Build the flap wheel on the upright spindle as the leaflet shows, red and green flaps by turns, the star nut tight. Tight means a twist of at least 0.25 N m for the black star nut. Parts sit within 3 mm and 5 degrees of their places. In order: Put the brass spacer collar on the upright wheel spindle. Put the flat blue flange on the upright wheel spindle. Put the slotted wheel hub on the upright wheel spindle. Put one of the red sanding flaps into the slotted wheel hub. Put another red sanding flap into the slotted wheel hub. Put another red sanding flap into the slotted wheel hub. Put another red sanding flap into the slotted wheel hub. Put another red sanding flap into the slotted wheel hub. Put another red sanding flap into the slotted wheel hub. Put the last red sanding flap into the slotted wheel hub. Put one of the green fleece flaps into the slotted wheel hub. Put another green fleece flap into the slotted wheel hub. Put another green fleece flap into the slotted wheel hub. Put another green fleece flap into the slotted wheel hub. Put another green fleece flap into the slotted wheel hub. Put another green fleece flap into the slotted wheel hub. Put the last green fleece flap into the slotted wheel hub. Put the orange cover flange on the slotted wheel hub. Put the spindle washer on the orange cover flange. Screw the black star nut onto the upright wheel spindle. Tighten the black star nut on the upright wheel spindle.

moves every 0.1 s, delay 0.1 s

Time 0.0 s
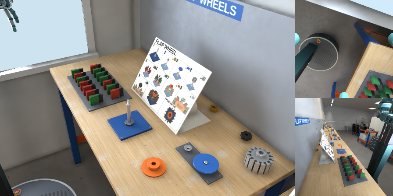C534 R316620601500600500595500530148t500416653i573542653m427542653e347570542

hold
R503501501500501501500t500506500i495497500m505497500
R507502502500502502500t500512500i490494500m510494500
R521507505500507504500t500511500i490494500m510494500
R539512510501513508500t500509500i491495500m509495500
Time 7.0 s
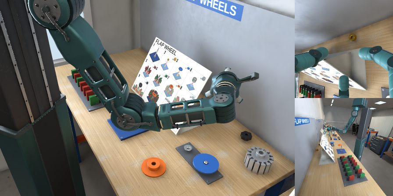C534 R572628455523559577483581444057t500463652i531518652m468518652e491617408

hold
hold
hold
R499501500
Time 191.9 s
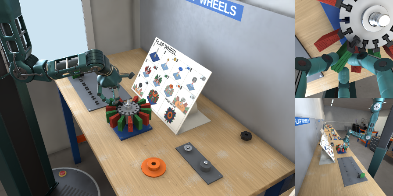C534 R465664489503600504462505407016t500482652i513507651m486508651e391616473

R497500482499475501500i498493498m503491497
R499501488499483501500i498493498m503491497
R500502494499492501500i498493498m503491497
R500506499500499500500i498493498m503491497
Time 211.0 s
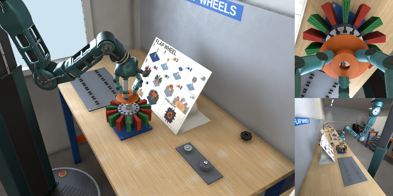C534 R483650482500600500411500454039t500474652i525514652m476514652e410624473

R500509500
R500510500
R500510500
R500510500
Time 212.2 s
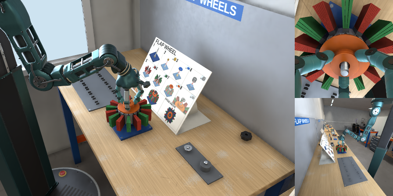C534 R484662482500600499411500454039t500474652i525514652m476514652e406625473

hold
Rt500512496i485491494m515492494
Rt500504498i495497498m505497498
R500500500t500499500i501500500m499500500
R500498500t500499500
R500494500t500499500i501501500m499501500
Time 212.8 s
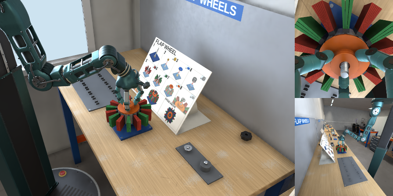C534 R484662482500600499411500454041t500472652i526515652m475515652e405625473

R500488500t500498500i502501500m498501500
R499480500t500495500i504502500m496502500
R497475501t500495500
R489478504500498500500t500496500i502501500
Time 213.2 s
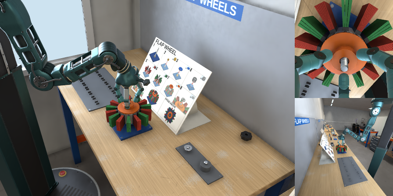C534 R483658482500600499411500454047t500469652i528516652m472516652e406625473

R479484508500496500500
R466492513501494500500
R458498516501493501500
R458500515500493501500
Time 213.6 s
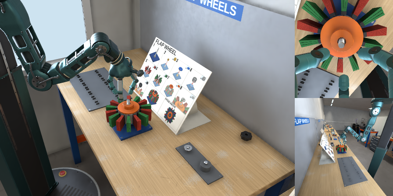C534 R475651485501600500413501450053t500465652i530517652m470517652e402626474

R465500513500494501500
R477500508500496501500
R488501504501497501500
R496501502
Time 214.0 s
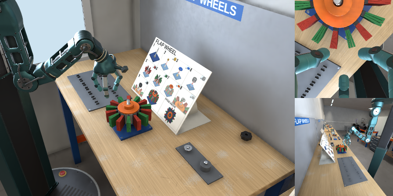C534 R461651490500600499418500443053t500465652i530517652m470517652e390627473

R499501501500500500500
hold
hold
B500500499
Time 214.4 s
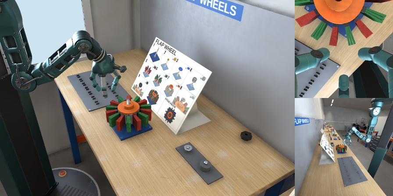C534 R460651490500600500419500442053t500465652i530517652m470517652e388627473

B501500493
B503500480
R501500499 B506500465
B508500451
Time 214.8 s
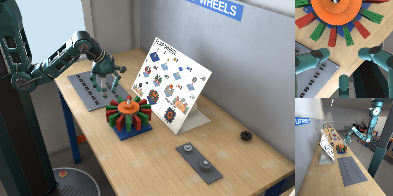C534 R460651488500600500417500444053t500465652i530517652m470517652e389627472

B509499440
B510499431
B511499426
R499499499 B512499423
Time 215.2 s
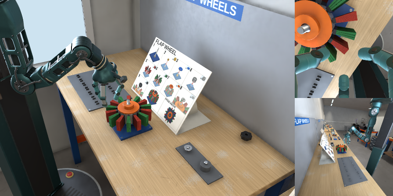C534 R464651471500600500409500458053t500465652i530517652m470517652e391627468

B512499424
B511499428
B510499434
R500500501 B509499443
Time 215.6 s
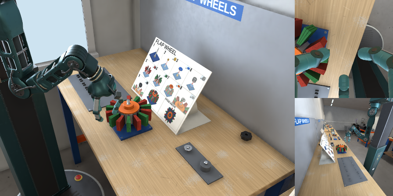C534 R464651449500600500402500479053t500465652i530517652m470517652e392627462

B507500455
B505500469
R500500501 B502500484
B504500495
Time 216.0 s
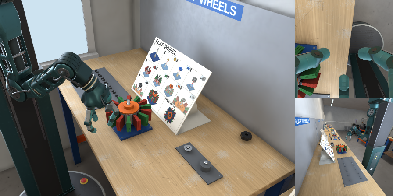C534 R461651435500600500400500493053t500465652i530517652m470517652e392627458

B512500500
B524500501
R502501498 B536500501
B547500502
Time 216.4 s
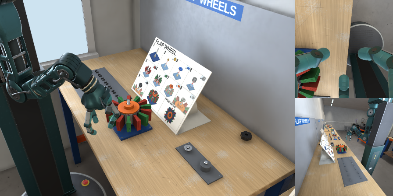C534 R463650432500600499400500494053t500465652i530517652m470517652e395627454

B556500501
B562500501
B566500501
B568500501
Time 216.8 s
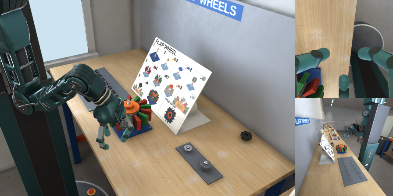C534 R477651413500600500400500494053t500465652i530517652m470517652e408627436

B568500501
B565500500
B560500500
B553500500
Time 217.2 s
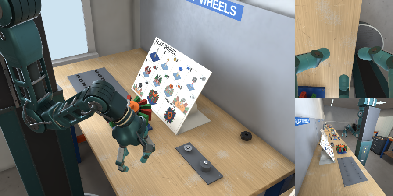C534 R494651391500600500400500493053t500465652i530517652m470517652e424627414

B543500500
B532500500
B520500500
hold
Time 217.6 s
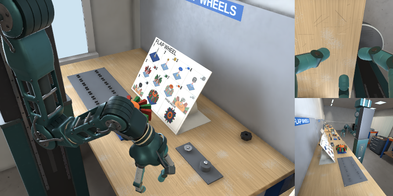C534 R506651376500600500400500493053t500465652i530517652m470517652e436627399

B501500505
B501500514
B503500525
B505500536
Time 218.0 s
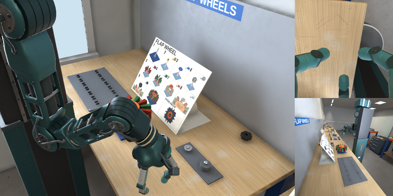C534 R507651376500600500400500492053t500465652i530517652m470517652e438627397

B506500546
B507500555
R501500501 B508501563
B509501570
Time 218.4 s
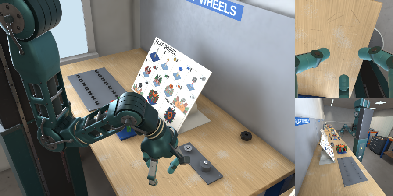C534 R513651384500600500402500479053t500465652i530517652m470517652e441627397

R500500501500499500500 B510501575
R500500500 B510501578
B511501582
B511501584
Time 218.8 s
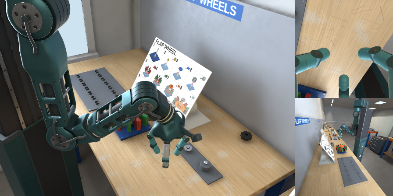C534 R520651401500600500409500458053t500465652i530517652m470517652e447627398

B511501585
R500500501 B510501583
B510501581
B510501577
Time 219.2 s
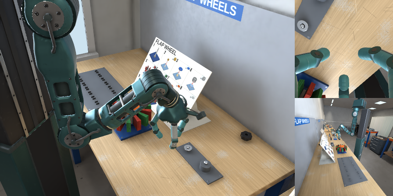C534 R523651420500600500422500438053t500465652i530517652m470517652e453627400

B510501572
B509501565
B507501557
B506501549
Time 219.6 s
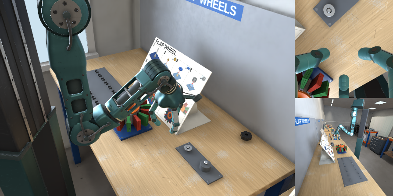C534 R522651438500600500437500423053t500465652i530517652m470517652e458627403

B505500540
R500500499 B504500530
B503500520
R500500499500501500500 B501500510
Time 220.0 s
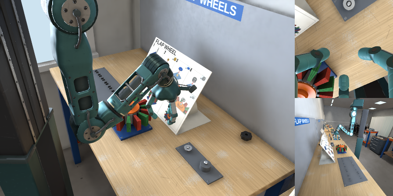C534 R519651448500600500447500415053t500465652i530517652m470517652e460627405

R500500499
hold
hold
hold
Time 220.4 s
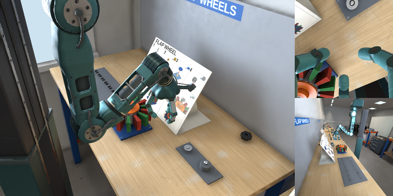C534 R519651449500600500447500415053t500465652i530517652m470517652e460627405

hold
R503503499
R507507498500502500500
R517518495500504500500
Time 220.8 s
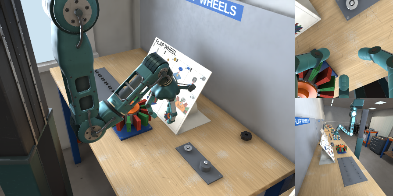C534 R519651449500600500447500415053t500465652i530517652m470517652e460627405

R528529492500507500500
R538538490500509500500
R542541489500510500500
R539540489500509499500
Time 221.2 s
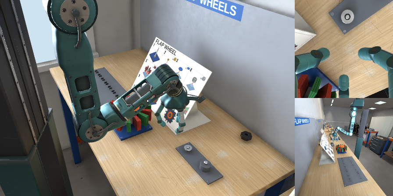C534 R530662446499600500440499420053t500465652i530517652m470517652e463627407

R531536491500508499500
R518525494500505499500
R508513497
R502505499
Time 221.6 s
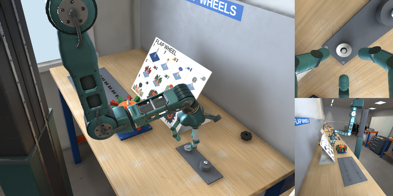C534 R543677443499600500431499427053t500465652i530517652m470517652e469626409

hold
hold
R499508500500500499500t500503500i498499500m501499500
R499515501t500505500i496498500m503498500
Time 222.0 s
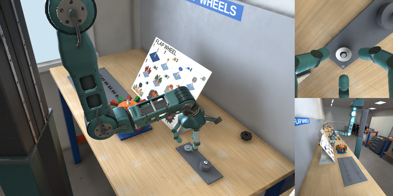C534 R543678442500600500431500427053t500465652i530517652m470517652e469626409

R499518501
R500516501t500505500i496498500m503498500
R500511500t500505500i496498500m503498500
R500505500t500505500i496498500m503498500
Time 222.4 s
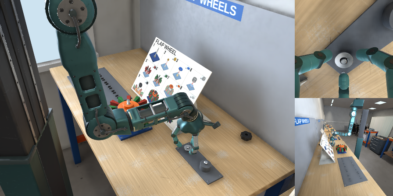C534 R543684443500600500431500427044t500471652i526515652m473516652e468626408

R500502500t500505500i496498500m503498500
Rt500505500i496498500m503498500
Rt500505500i496498500m503498500
Rt500505500i496498500m503498500
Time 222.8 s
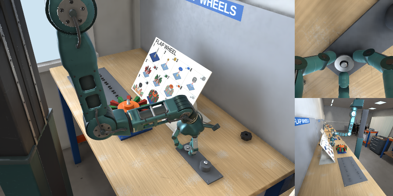C534 R543686443500600500431500427034t500477652i522513652m477514652e468626408

Rt500499500i499499500m503498500
Rt500499500i501500500m503498501
R499499500m503498501
R499495500t500505498i495497498m503498498
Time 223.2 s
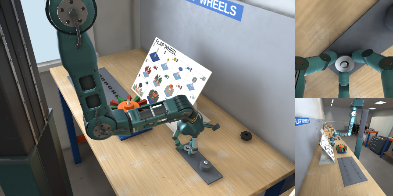C534 R543686443500600500431500427030t500478653i521512653m480512653e468626408

R498489502t500510496i488493495m508495495
R490475507500496500500t500511495i487492494m510494494
R480461514500491500500t500510496
R466450523500486500500
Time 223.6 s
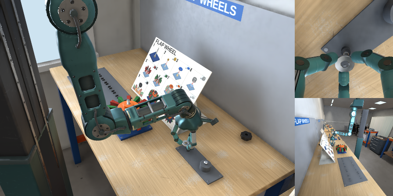C534 R540679445501600500434500425026t500480652i519511652m481511651e467626408

R455447531500482500500t500511495i486492493m512493494
R448450536500479501500t500512495i484491492m513492493
R446458537500477501500t500513495i483491492m514492493
R446473537500477501500
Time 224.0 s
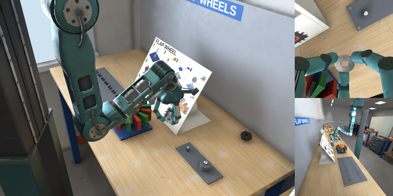C534 R521658457502600500456501410026t500480652i519511652m481511651e463627407

R446487537500477502500t500513494
R446496538500478502500
R447499538500478501500
R451500534500480501500
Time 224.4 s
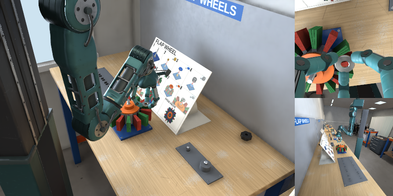C534 R499653472501600500487500401026t500481652i519511652m481511651e462627407

R459500529501483501500
R472500520501488502500
R485500511501493501500
R494500504t500511495i486493493m511494495
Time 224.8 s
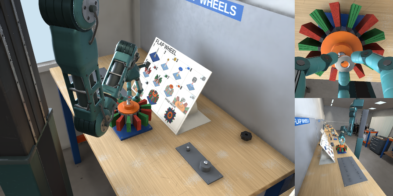C534 R484653482501600500508500400026t500481652i519511652m481511651e463626410

Rt500509496i488494494m508495496
R500500500500500501500i488494494
Ri488494494
Ri488494495
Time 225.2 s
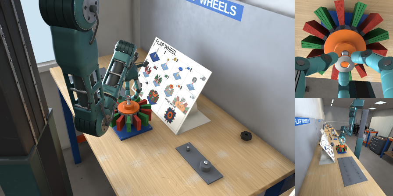C534 R483653482500600500510500400026t500480652i519511652m481511651e463626411

Ri488495495
R500502499i488495495
R500505499500500499500i488495495m509495497
R501506499i487495495
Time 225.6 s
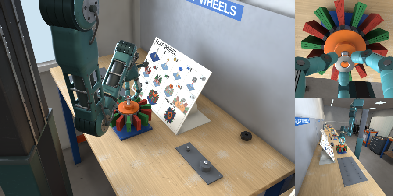C534 R483653482500600500509500400026t500480652i519511652m481511651e463626411

R501505500i487495495
R500504500i487495495
R500504500i487495495
R500503500i487495494
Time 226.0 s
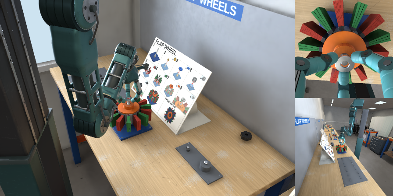C534 R483655482501600500509500400026t500480652i519511652m481511652e462627410

R500503500i487495494
R500503500i487495494
Ri487495495
Ri487496495
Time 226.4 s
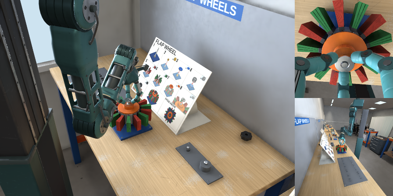C534 R483657482501600500510500400026t500480652i519511652m481511652e462627409

Ri487496495
Ri487496494
R500501499i487496494
R500504499i487496494
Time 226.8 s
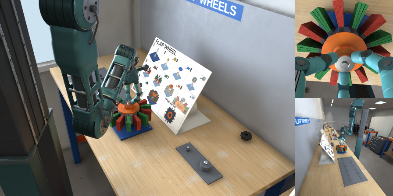C534 R483657482501600500510500400026t500480652i519511652m481511652e462627409

R499506499500500499500i487496495m509494496
R499505500i487496495
R500502500i487496495
Ri486496494m510494495
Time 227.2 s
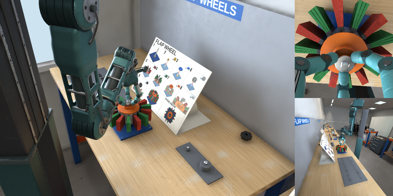C534 R483658482502600500510500400026t500480652i519511652m481511652e462627408

Ri487496495m509494496
Rt500507497i491497496m507496497
R500500500t500502499i497499499m502499499
R500499500t500499500i501500500m499500500
Rt500499500m499501500
R500497500t500498500i501501500m498501500
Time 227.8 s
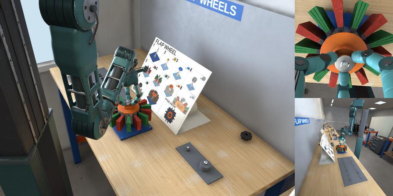C534 R483658482502600500510500400029t500479652i521512652m480512652e462627408

R500493500t500498500i502501500m498501500
R500488500t500493500i505503500m495503500
R500484500t500488500i510506500m490506500
R500484500t500485500i512507500m487507500
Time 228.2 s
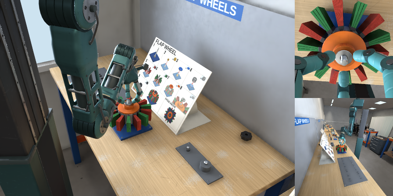C534 R483655482502600500510500400038t500473653i524514652m476514652e462627409

R501487500m491505500
R502492500
R504497499500501500500
R508500496499500499500
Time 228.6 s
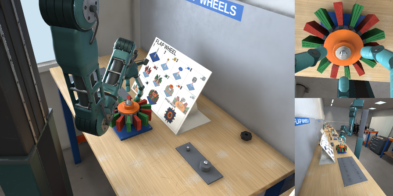C534 R484650482502600500509500400062t500461653i534520653m466520652e463626411

R516503491497498495500
R525505486495494491500
R535506479491489487500
R544506473488484484500
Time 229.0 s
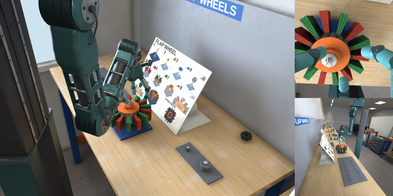C534 R492651477511599496515494401063t500461653i535520653m466520652e463626411

R550506468485479482500
R553505465483476481500
R553502465481474482500
R553501467480473484500
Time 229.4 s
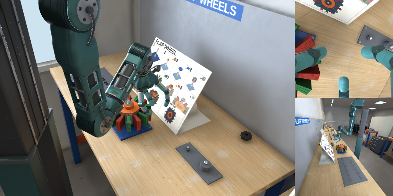C534 R514653464539591483538468414063t500461653i535520653m466520652e464626411

R552500471480473487500
R551500475481473490500
R551501479481472492500
R551502483482472494500
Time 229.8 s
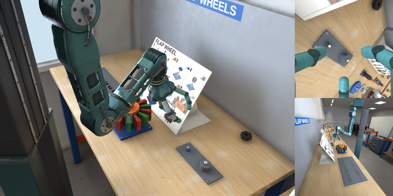C534 R536653453561577481559440446063t500461653i535520653m466520652e467626412

R553502488483472496500
R554502492484471497500
R552503496485469499500
R549503500485468501500
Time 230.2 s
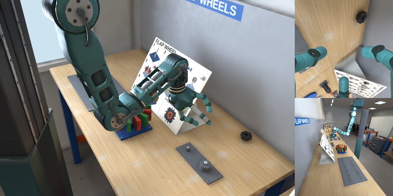C534 R558654448571570492569428488063t500461653i535520653m466520652e476625416

R544503504485466504500
R539502508485464505500
R535500514486462505500
R531497519487460504500
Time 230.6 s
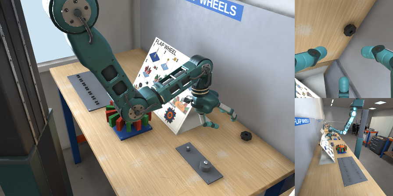C534 R576656451567573511566435538063t500461653i535520653m466520652e491620421

R527494522487459504500
R524492523486457504500
R521490521486456504500
R518488518485456504500
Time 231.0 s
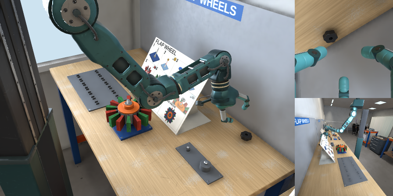C534 R587654461549581532532449580063t500461653i535520653m466520652e505611427

R517485512484456504500
R516483508482456503500
R515481502481456503500
R514480498480456503500
